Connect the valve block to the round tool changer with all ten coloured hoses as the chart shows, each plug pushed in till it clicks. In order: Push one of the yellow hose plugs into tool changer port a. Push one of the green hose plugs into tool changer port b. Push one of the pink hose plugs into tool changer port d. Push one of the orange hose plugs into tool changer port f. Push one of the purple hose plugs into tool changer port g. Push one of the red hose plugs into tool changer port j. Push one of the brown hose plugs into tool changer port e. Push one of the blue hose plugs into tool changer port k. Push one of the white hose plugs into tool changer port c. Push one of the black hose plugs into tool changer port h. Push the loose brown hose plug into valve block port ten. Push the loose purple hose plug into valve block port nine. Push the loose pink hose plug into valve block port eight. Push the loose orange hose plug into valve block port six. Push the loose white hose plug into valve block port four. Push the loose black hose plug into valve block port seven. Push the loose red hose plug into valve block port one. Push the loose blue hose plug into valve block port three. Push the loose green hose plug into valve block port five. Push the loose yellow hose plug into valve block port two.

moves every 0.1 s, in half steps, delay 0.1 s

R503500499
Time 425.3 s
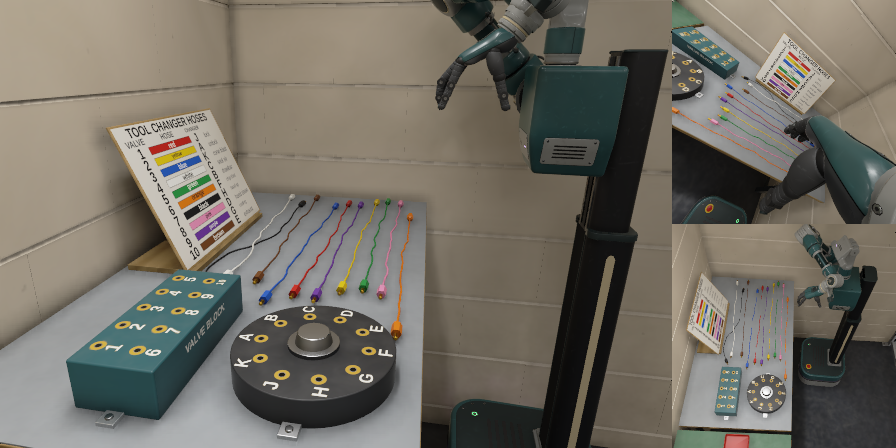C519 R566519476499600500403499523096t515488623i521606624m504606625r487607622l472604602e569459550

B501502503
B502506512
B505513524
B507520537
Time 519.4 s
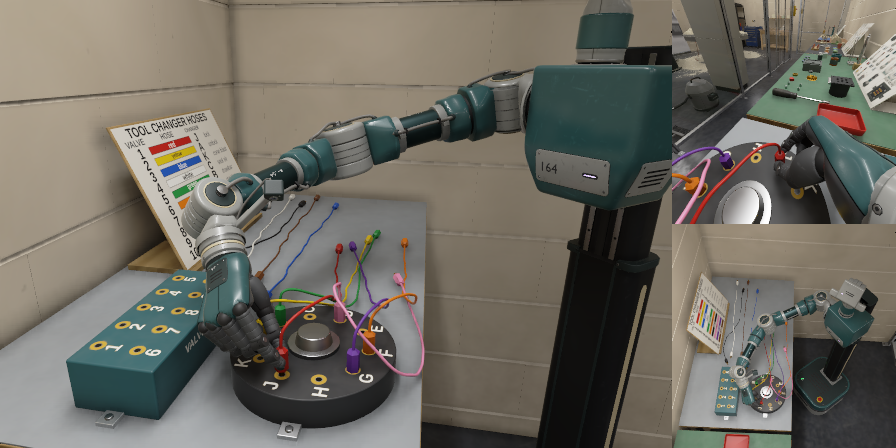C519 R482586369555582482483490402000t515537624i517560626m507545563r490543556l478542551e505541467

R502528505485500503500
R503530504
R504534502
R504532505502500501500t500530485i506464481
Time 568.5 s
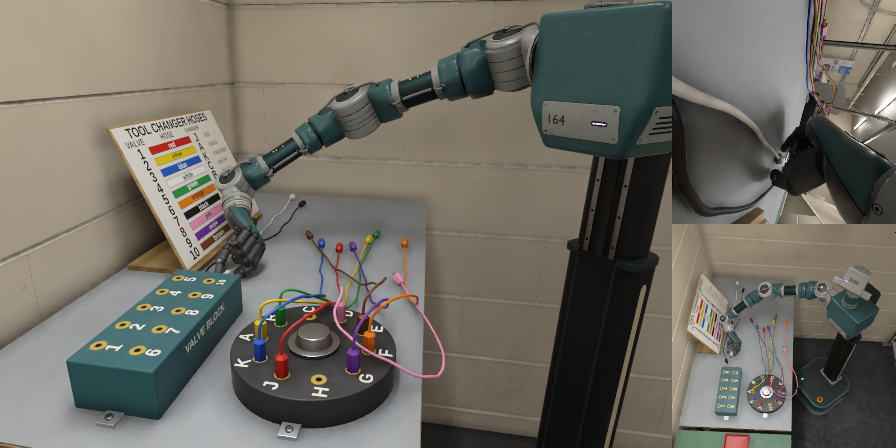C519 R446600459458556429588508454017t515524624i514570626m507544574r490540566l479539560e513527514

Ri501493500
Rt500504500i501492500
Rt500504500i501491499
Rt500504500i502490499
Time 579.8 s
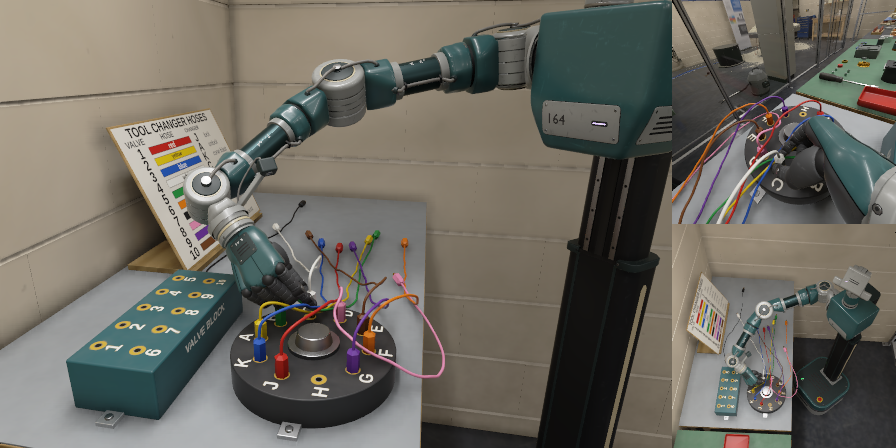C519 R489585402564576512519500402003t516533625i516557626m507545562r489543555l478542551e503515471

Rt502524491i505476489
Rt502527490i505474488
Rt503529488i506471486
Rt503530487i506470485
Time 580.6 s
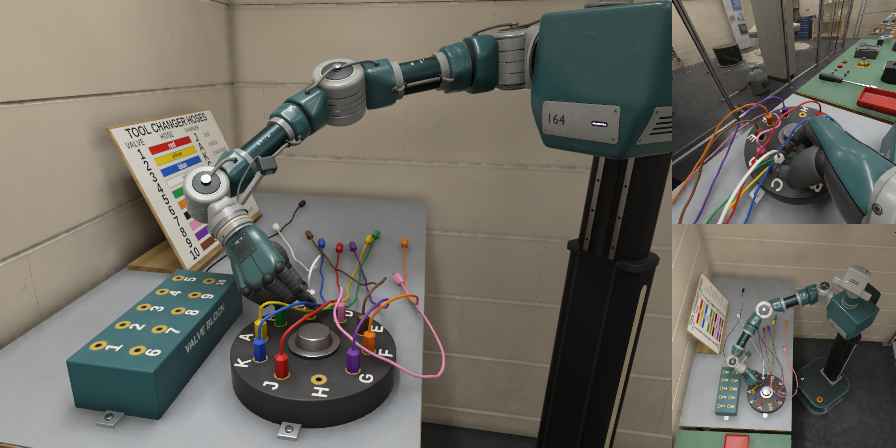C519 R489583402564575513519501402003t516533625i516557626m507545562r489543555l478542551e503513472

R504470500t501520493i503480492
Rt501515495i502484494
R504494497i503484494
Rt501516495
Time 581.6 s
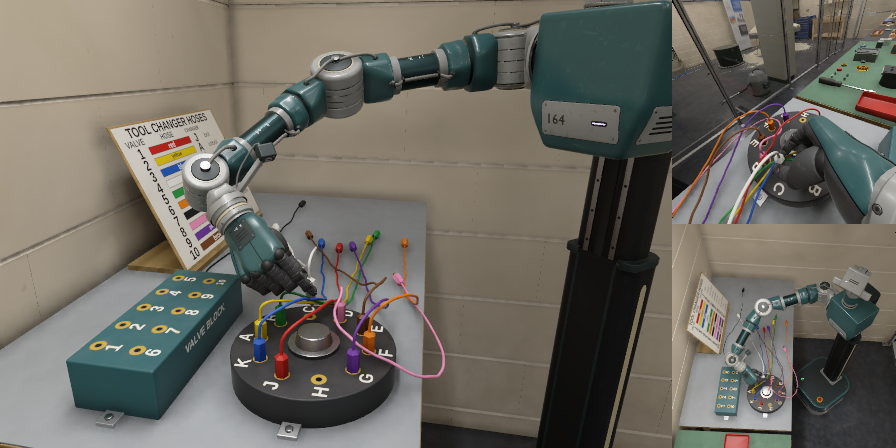C519 R489579402565575513519501402003t515533625i516557626m507545562r489543555l478542551e502511473

R504524502
R504522502
R503512499
R504508500
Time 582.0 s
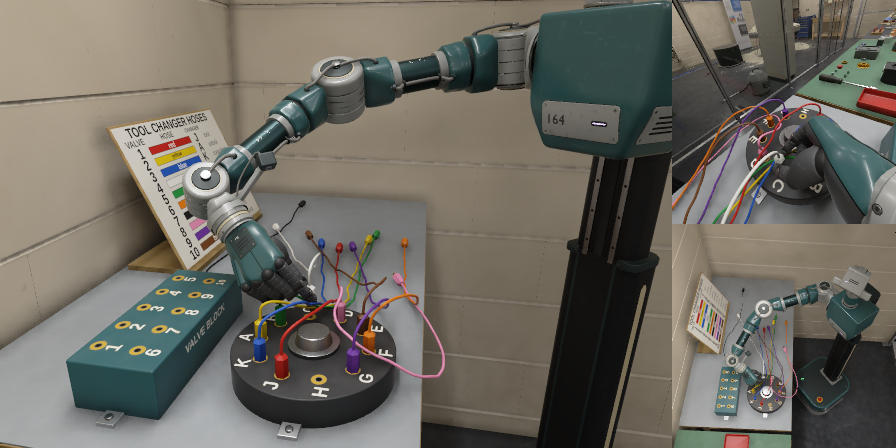C519 R489583402565575513519500402003t515533625i516557626m507545562r489543555l478542551e503514472

R504508500
R502512501
R503514499t502519494i503481493
R504510500500500500500t502522492i504478491
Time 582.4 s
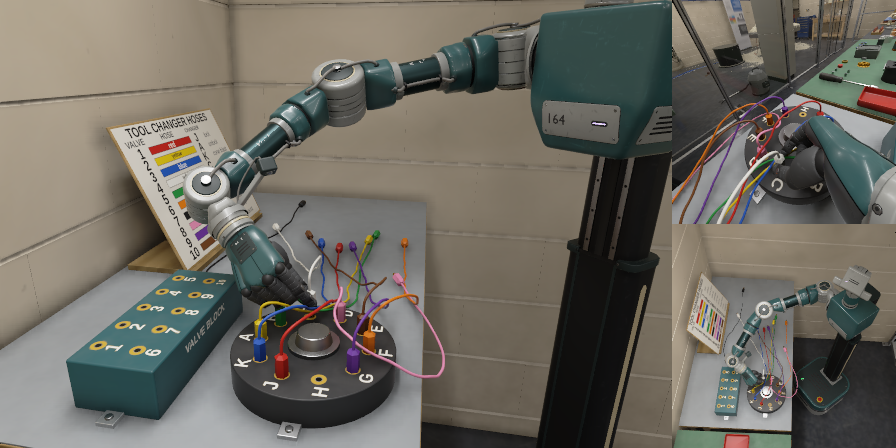C519 R489585402564575512519500402003t515533625i516557626m507545562r489543555l478542551e503515471

Rt502525491i504476490
Rt502527490i505473488
Rt503530488i506471486
Rt503531487i505470485
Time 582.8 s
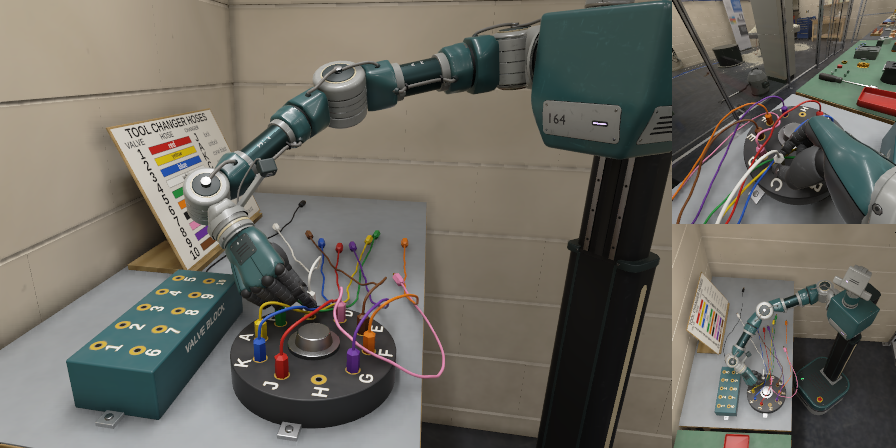C519 R489585402564576512519500402003t516533625i517557626m507545562r489543555l478542551e503515471

R504502500
R504492500500500500500e499490502
R504478500e496482507
R504468500t503529489i505472487e497478510
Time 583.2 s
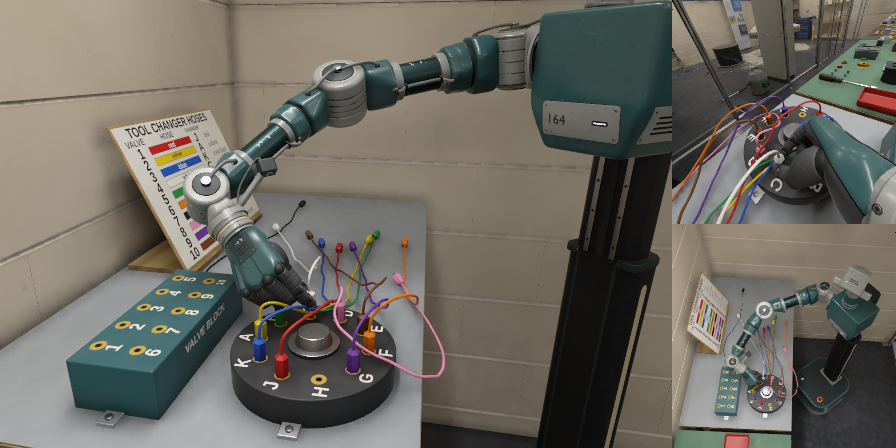C519 R489584402564576512519500402003t515533625i516557626m507545562r489543555l478542551e503513472

R506470501t502521493i504480492
R504482500t501516495i502484494
Ri498484494
hold
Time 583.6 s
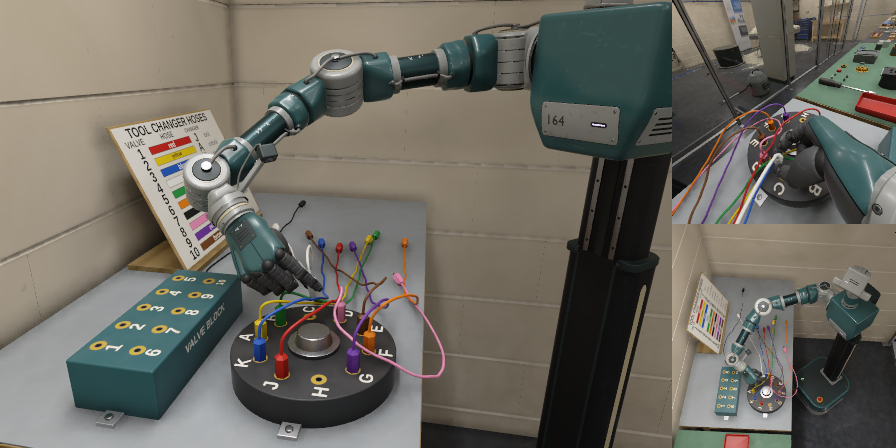C519 R489579402564576512519500402001t512535624i524556627m507545562r489543555l478542551e502510474

hold
hold
hold
hold
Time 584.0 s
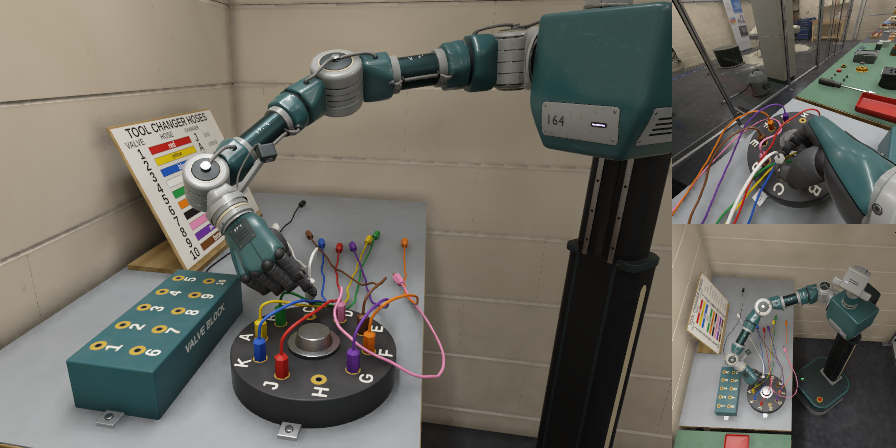C519 R489579402564576512519500402003t513533625i516558627m507545562r489543555l478542551e502510473

Rt501516495
hold
hold
hold
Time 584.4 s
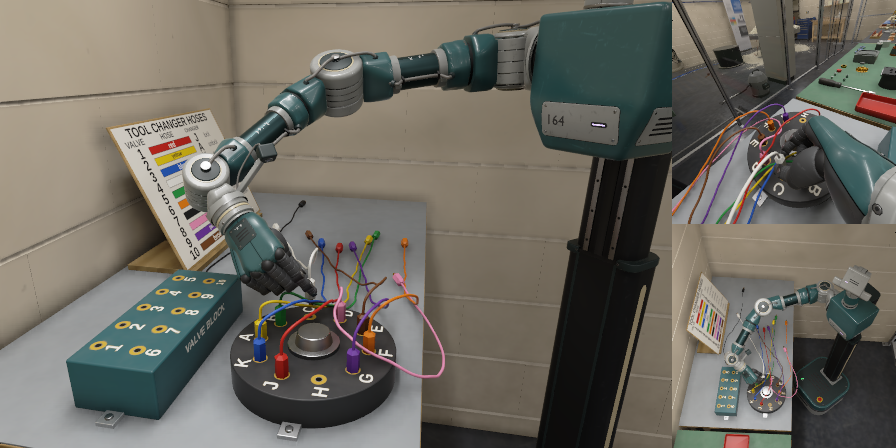C519 R489579402564576512519500402003t512533625i516558627m507545562r489543555l478542551e502510473

hold
hold
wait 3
Rt501516495i503482493
R504504502499500502500
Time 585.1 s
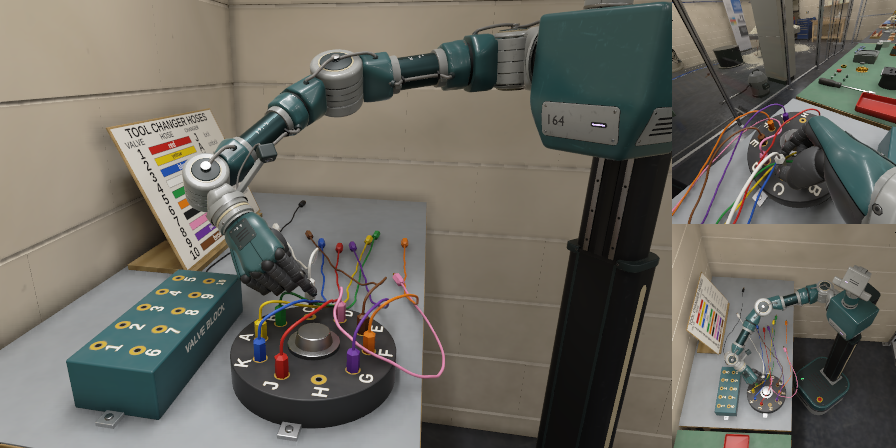C519 R489579402564576512519500402003t512533625i516558627m507545562r489543555l478542551e502510473

R503514504502500505500
R502522505506500506500
R503516504
R504510502t506516495i503484494
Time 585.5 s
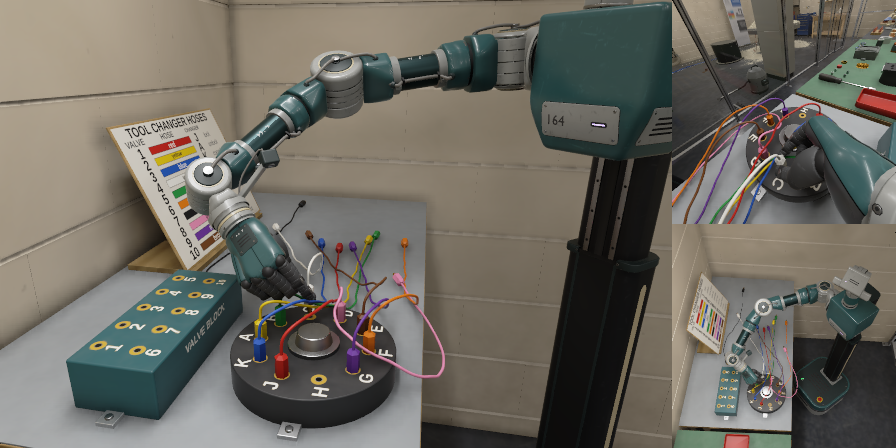C519 R489582403562577513519502402003t510533625i516557626m507545562r489543555l478542551e502511473

R504510500
R504512500
R504514500t505519494i503481493
R504514500t504522492i503478491
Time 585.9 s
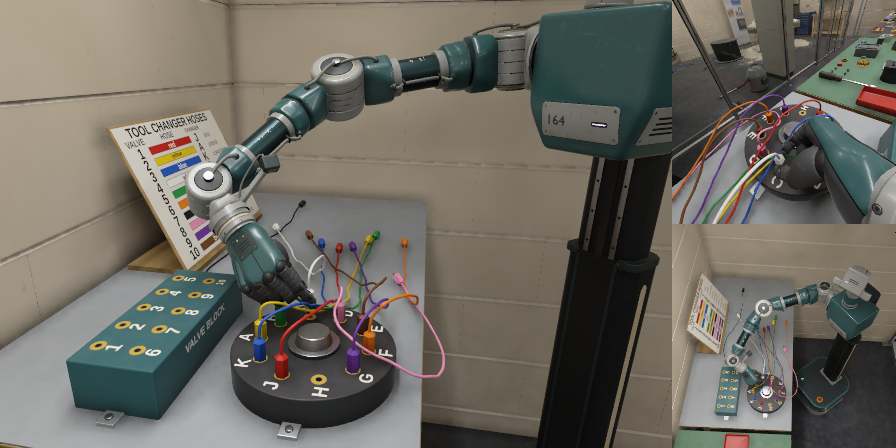C519 R489584403562577513519502402003t512533625i517557626m507545562r489543555l478542551e502512473

Rt505525491i504476489
Rt505528489i503473487
Rt505530488i504471486
Rt505532487i506470485
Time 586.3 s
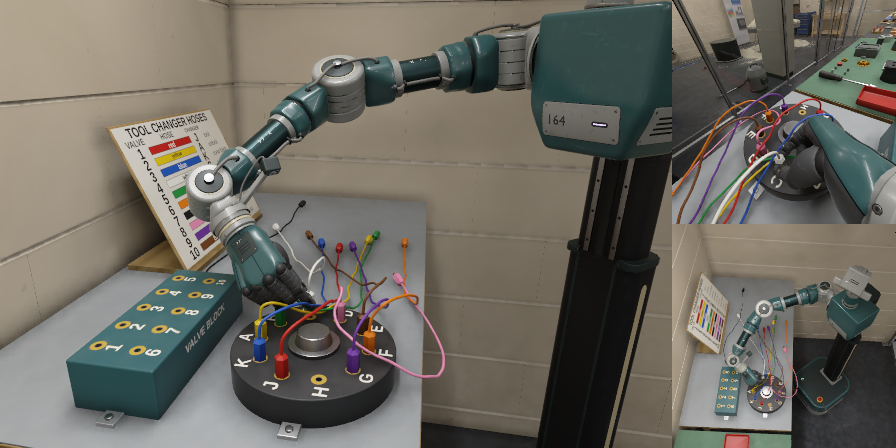C519 R489585403562578513519502402003t513533625i516556626m507545562r489543555l478542551e503513472

hold
R504498502500500500500
R504488500
R504482500500504500500
R504480500498508499500t505530488i505471486
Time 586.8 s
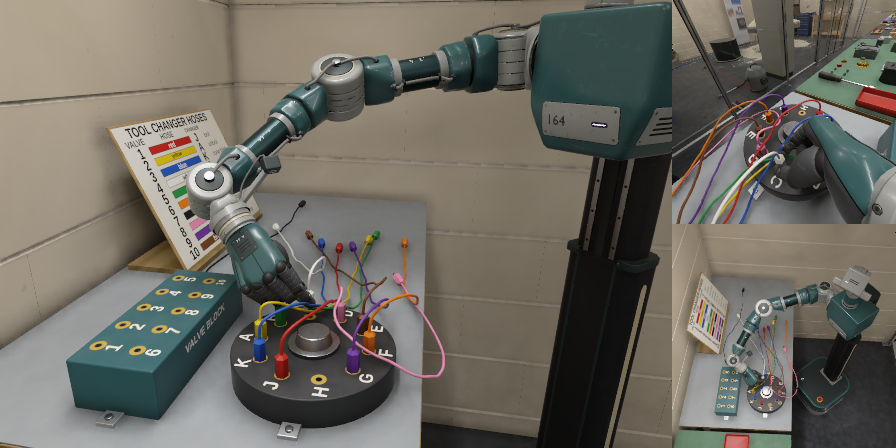C519 R489584403561578513519502402002t513533625i516556626m507545562r489544555l478542551e502512473

R505478503498514499500t505522492i504479491
R504478505500522500500t504516495i503484494
R503482504500530500500i503484494
R503488504499534502500
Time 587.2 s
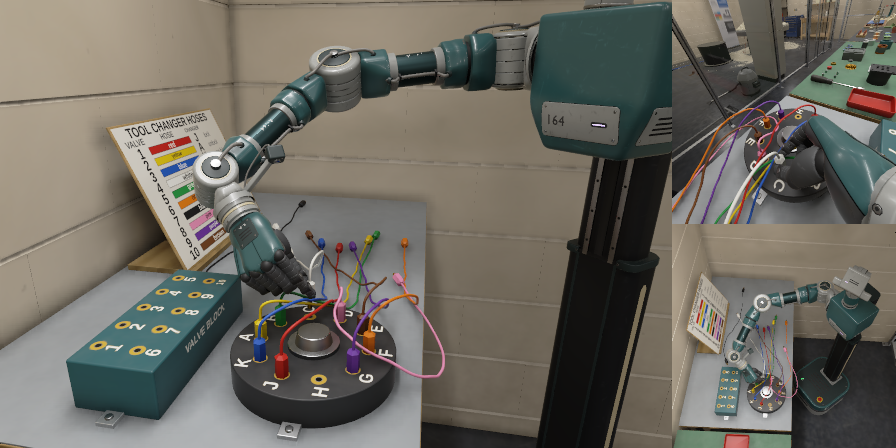C519 R489580403562578506508501400003t513533625i516557626m507545562r489544555l478542551e501508480

R504494505499536502500t503517495
R504498505499536502500
R504498505499536502500
R505498503499538502500
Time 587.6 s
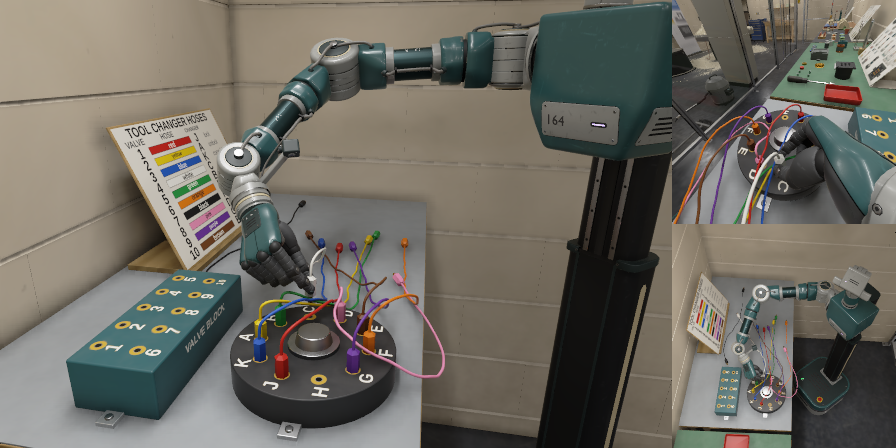C519 R489579404561578489482500402003t513533625i516557626m507545562r489544555l478542551e502504493

R507498504501538503500
R506498506501536503500
R505502503500536500500
R505504503499536502500
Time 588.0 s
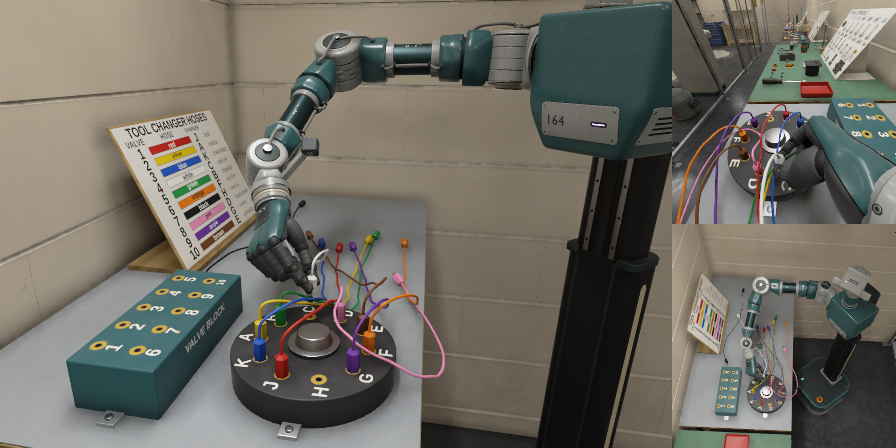C519 R489578404555579472455499411003t513533625i516557626m507545562r489544555l478542551e504500503

R505506503499536502500
R506510501499534502500
R506512501499530502500
R506510501502524501500
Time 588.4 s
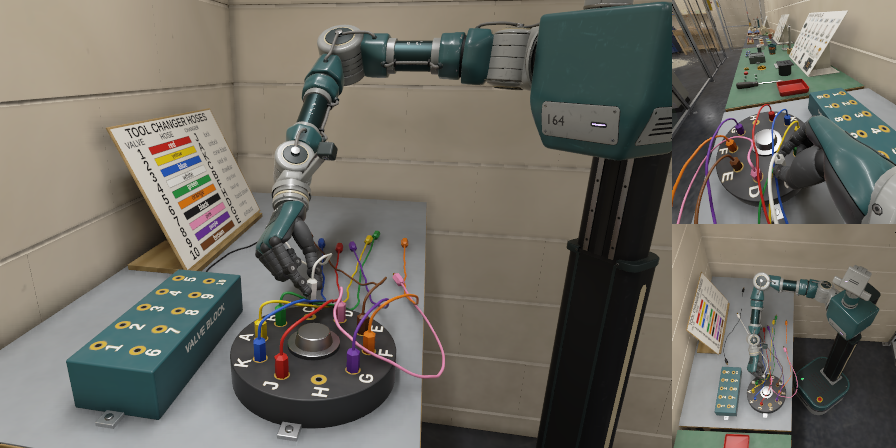C519 R489580404543579456431498428003t513533625i516557626m507545562r489544555l478542551e505497508

R506506501502518501500
R504504500500514500500
R504504502500508500500
hold
